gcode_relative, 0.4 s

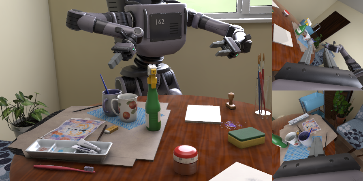R 378 -471 183, 30 -81 -51, -94 -35 1, 0. L 531 -11 217, 4 -100 2, -73 -2 69, 40. Camera 1504 -1045 425, -82 50 -28, 53 85 -3

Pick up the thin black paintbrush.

T1 G91 G1 X-8.0 Y-15.1 Z-42.7 A-0.4 B-0.4 C-8.5 S13.4
T2 G91 G1 X-0.1 Y-0.3 Z0.0
